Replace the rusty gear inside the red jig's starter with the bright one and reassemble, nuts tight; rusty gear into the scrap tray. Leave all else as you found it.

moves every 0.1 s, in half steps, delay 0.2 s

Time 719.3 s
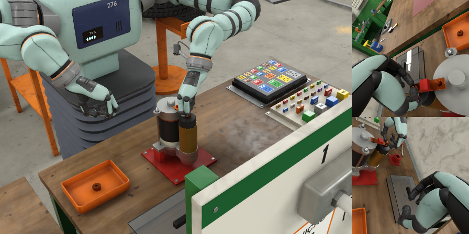C537 R455643428500600500598500480006t514526591i515552591m505537562e361584440 L504659453500600500537500593001t515472590i515453592m505464562e549625538

L499498504500594500500i501506497m500500497
L499498504500598500500t500495498i501507497m500500497
L499498504500598500500t501494498
L499498504500590502500t501495498i501506497
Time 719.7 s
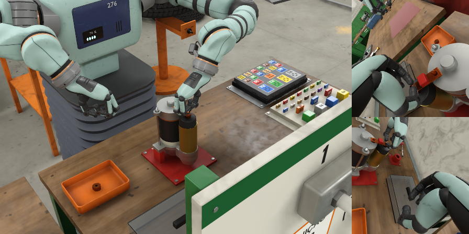C537 R455642428500600500598500480006t514526591i515552591m505537562e361584440 L504659453501600500581499559000t515471590i515452592m505464559e545628532

L500498502500556502500t500498499i500502499m500500501
L500498502500520500500t500500499i500499500
Lt500501500i500498500
L501498504t500502500i500497500
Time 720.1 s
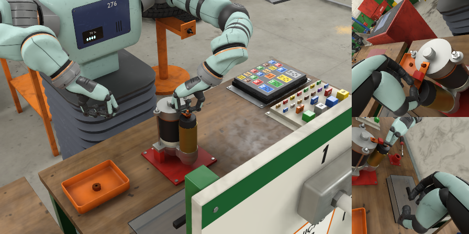C537 R455643428500600500598500480006t514526591i515552591m505537562e361584440 L504659453499600500599501510001t515472590i515453592m505464557e538627523

Lt500503500i500497500
Lt499502500i499496500m500500502
Lm500500503
L499496504498494500500m500500503
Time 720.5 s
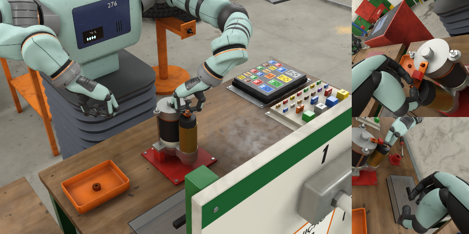C537 R455643428500600500598500480006t514526591i515552591m505537562e361584440 L504659453500600500599500510004t515473590i515450592m505464558e538627523

L501498504500460498500
L506498503500422498500m500500502
L505496505498406500500e542510557
L501496504498404502500
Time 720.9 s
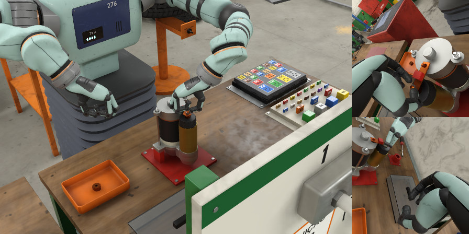C537 R455643428500600500598500480006t514526591i515552591m505537562e361584440 L504659453501600501595499531006t514474590i515447592m505464561e543627529

L500498502500404502500t501500500
L498496502500410502500t500497500i500503500
L498496502498444502500t501495500i501505500
hold
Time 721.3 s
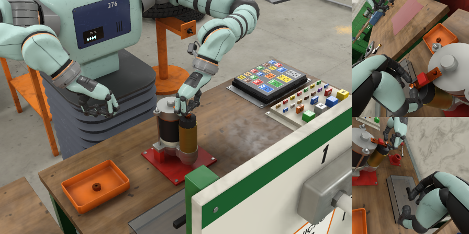C537 R455642428500600500598500480006t514526591i515552591m505537562e361584440 L505659453500600501551499586006t514474590i515447592m505464562e549624538

Li501505500
Lt500503500i501505500
Lt500501500i500501499
Lt500498498i500504497m500500499
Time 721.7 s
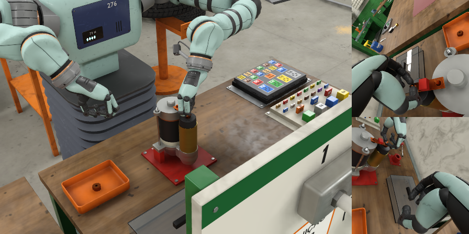C537 R455643428500600500598500480006t514526591i515552591m505537562e361584440 L504659453500600500536500593000t515470590i516452592m505464562e550623538

L501498504m500500498
Lt500496499i500504498m500500497
Lt500496499i501505498m500500497
L501496504500506500500t500495498i501506497m500500497
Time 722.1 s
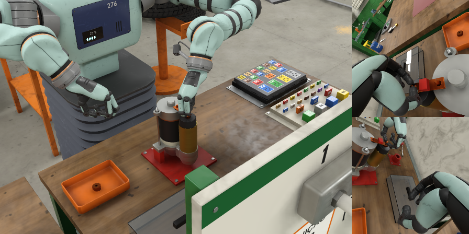C537 R455643428500600500598500480006t514526591i515552591m505537562e361584440 L504659453500600500537500593000t515471590i515452592m505464561e550623538

L501498504500540500500m500500497
L500498502500576500500t501494497i502507496e484528479
L500498502500594500500i502508496m500500497
L499498504500598500500t501493497
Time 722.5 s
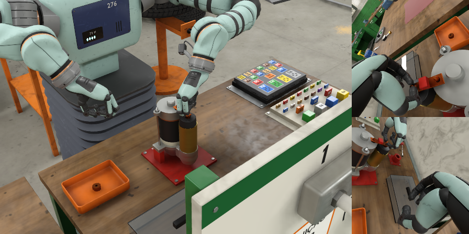C537 R455643428500600500598500480006t514526591i515552591m505537562e361584440 L504659453500600500562500579000t515471590i516452592m505464557e548626536

L499498504500598500500m500500497
L499498504500590500500t500495498i500506497m500500499
L499498504498556500500t500498499i500502499m500500501
L499498504498520500500t500501500i500499500
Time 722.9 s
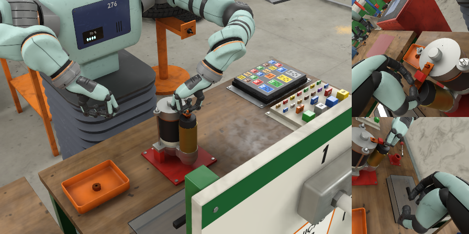C537 R455643428500600500598500480006t514526591i515552591m505537562e361584440 L504659453500600500598500519000t515471590i517453592m506464554e540627525

Lt500501500i500498500
Lt500502500i500497500
Lt500503500i500496500
Lt500502500
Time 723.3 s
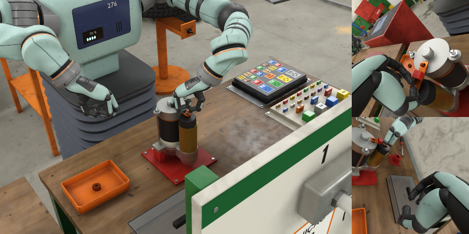C537 R455643428500600500598500480006t514526591i515552591m505537562e361584440 L504659453500600500600500510001t515472590i517452591m505464556e538626523

Li500497501
L501498504500494500500
L503498505500460500500i500498501
L503498505500422500500
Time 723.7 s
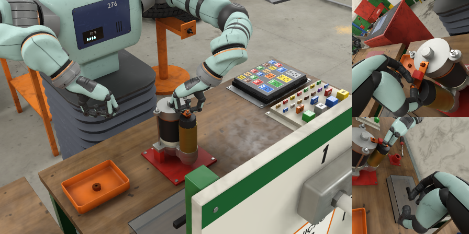C537 R455643428500600500598500480006t514526591i515552591m505537562e361584440 L504659453500600500599500512005t515474590i517449592m505464556e539626524

L503496505500406500500m500500502
L503496505498404500500i499500500m500500504
L500496502498404502500m500500505
L498496502498410502500t500497500i499503499m500500505
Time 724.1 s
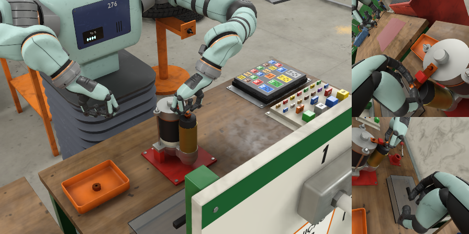C537 R455642428500600500598500480006t514526591i515552591m505537562e361584440 L505659453501600501572499569005t515474590i517448592m505464558e547626535

L498496500500444502500t500495500i500506500
L500496500500480502500
Li500505500
Lt500501499i500501499
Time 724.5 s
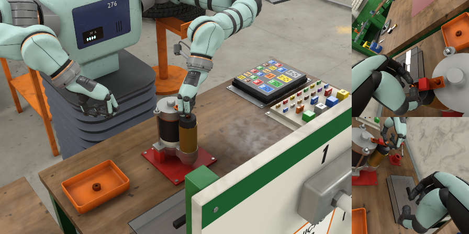C537 R455642428500600500598500480006t514526591i515552591m505537562e361584440 L504659453500600500536500593000t515471591i516452592m505464562e550622538

Lt500498498i500504497m500500499
L501498504500506500500t500497498m500500498
L499498504500540498500t501496498i501506497m500500497e493522493
L499498504500576498500t500495498m500500497
L499498504500594500500i501507497m500500497
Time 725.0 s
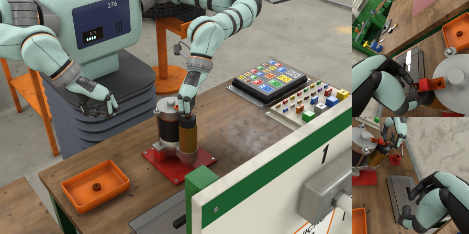C537 R455643428500600500598500480006t514526591i515552591m505537562e361584440 L504659453500600500542500591000t515471590i515452592m506464561e549623538

L499498504500598502500t500494497i501508496m500500497
L499498504500598502500t501493497
L499498504500590500500t501495498i501506497
L500498502500556500500t500498499i500502499m500500501
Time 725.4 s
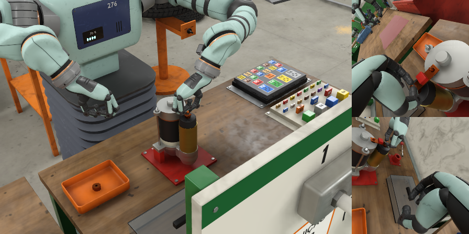C537 R455643428500600500598500480006t514526591i515552591m505537562e361584440 L504659453500600500590500543000t514471590i515452592m506464558e543627529

L500498502500520500500t500501500i500499500
Li500498500
Lt500502500i500497500
Lt500503500i500495500m500500501
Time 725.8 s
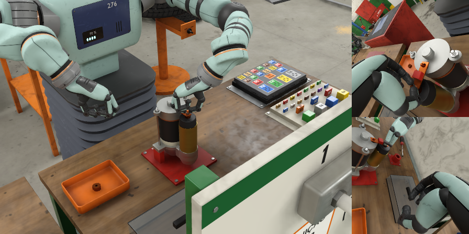C537 R455642428500600500598500480006t514526591i515552591m505537562e361584440 L504659453499600500600501510001t515471590i515452592m506464558e539626523

Lt500502500i499496500m500500503
hold
L501498504498494500500m500500503
L503498505500460498500
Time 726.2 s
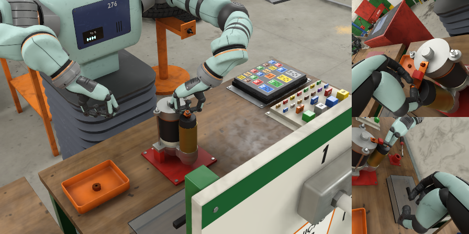C537 R455643428500600500598500480006t514526591i515552591m505537562e361584440 L504659453500600500600500510005t515474590i515448592m506464560e538626523

L503498505500424498500
L503496505498408500500
L503496505498404502500
L501496504500406502500
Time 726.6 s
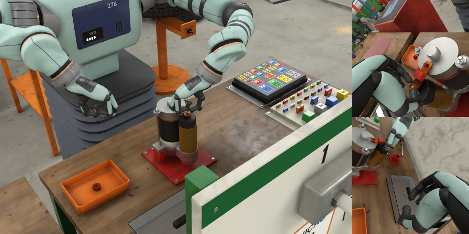C537 R455643428500600500598500480006t514526591i515552591m505537562e361584440 L504659453501600501588499547006t515474590i515447592m506464562e546626532

L499496504500412502500t500497500i501503500e516474521
L498496500498442502500t500495500i501506500
L498496498498478500500
L500498500500494500500i500506500
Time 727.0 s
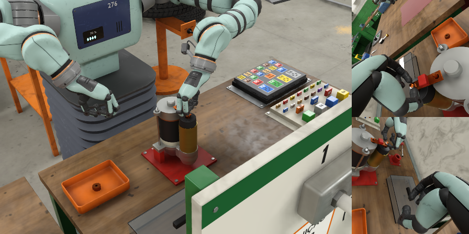C537 R455642428500600500598500480006t514526591i515552591m505537562e361584440 L505659454500600500541500591004t515473590i515448592m506464562e550621538

Lt500502500i501506499
Lt500500499i500502499
Lt501497498i501505497m500500499
L499498504500508500500t501494496i501507495m500500497
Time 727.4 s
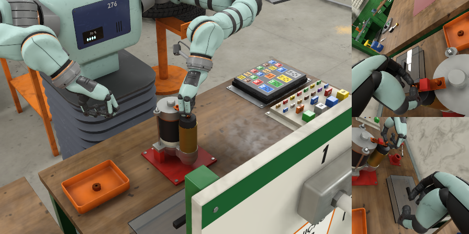C537 R455642428500600500598500480006t514526591i515552591m505537562e361584440 L504659453500600500536500593000t515471591i516453593m506464562e550621538

L499498506500542500500t501493496
L499498506500578500500t501492496i502508495m500500497
L499498504500594500500m500500497
L499498504500596500500
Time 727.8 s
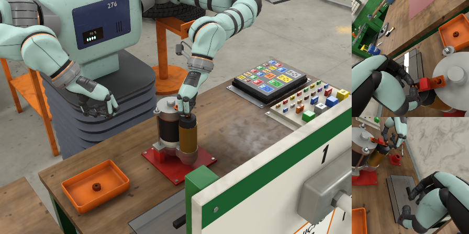C537 R455643428500600500598500480006t514526591i515552591m505537562e361584440 L504659453500600500555500584000t515471590i515453592m506464559e549624536

L499498506500596500500m500500497
L499498506500592500500t501494498i500507497
L499498504498558500500t501498499i500502499m500500501
Lt501501500i500499500
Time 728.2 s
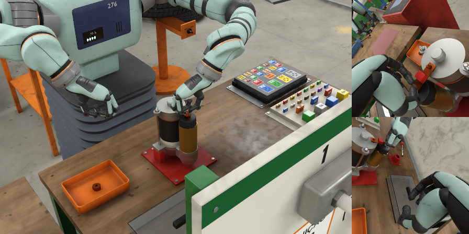C537 R455643428500600500598500480006t514526591i515552591m505537562e361584440 L504659453500600501596500526000t514471590i517453592m506464556e540625525

Lt500501500i500498500
L501498504t500502500i500497500
Lt500503500i500496500
L499498504500500500500
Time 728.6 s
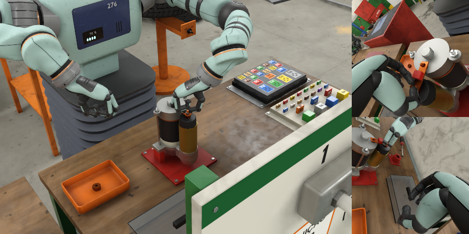C537 R455642428500600500598500480006t514526591i515552591m505537562e361584440 L504659453500600500600500510001t515472590i517452592m506464557e539625524

Lt500501500i500497501
L499496504500494500500i500497501
L501496504500460500500
L505498505500422500500
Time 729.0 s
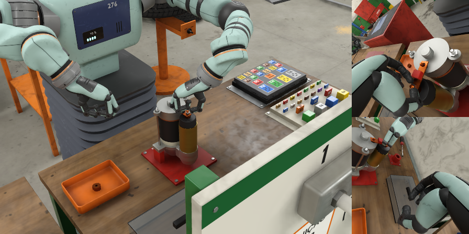C537 R455643428500600500598500480006t514526591i515552591m505537562e361584440 L504659453500600500599500510005t515474590i517449592m506464557e539625524

L505498505498406500500i499499500m500500501
L503496505498402500500m500500503
L499496504500404500500i498500499m500500504e525478537
L498496502500410502500t500497500i499503499m500500504
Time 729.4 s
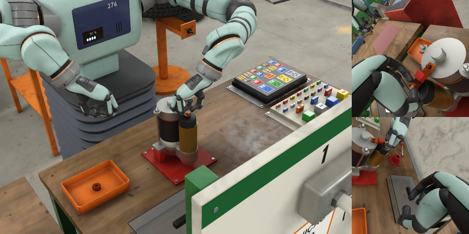C537 R455642428500600500598500480006t514526591i515552591m505537562e361584440 L505659453501600500578499562006t514474590i516447592m506464558e548624535

L498496500498444502500t500495500i499505499
Li500505500
Li500505500
Lt500503500i500504500
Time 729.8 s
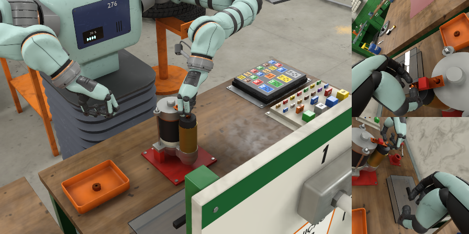C537 R455642428500600500598500480006t514526591i515552591m505537562e361584440 L504659453500600500537500593001t514471590i515450591m506464562e550620538

Lt500501499i500501499
Lt501498498i501504497m500500499
Lt501494497i501506496m500500497
Lt501493497i501507496
Lt501493497m500500497
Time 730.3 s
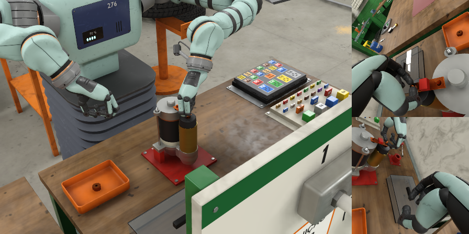C537 R455643428500600500598500480006t514526591i515552591m505537562e361584440 L504659453500600500537500593000t515471590i515452591m506464561e550620538

L501498504500506500500i502508496m500500497
L499498504500540500500
L499498504500576500500m500500497
L499498504500592500500
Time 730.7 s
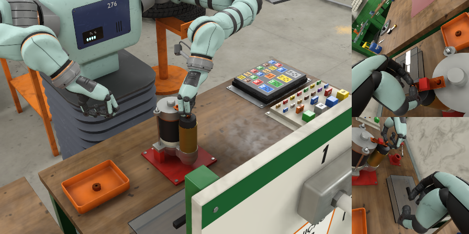C537 R455642428500600500598500480006t514526591i515552591m505537562e361584440 L504659453500600500548499588000t515470590i516452592m506464558e550621538

L499498504500596500500
L497498504500598500500m500500498
L497498504500590500500t501495498i500506497
L499498504498556500500t501498499i500502499m500500499
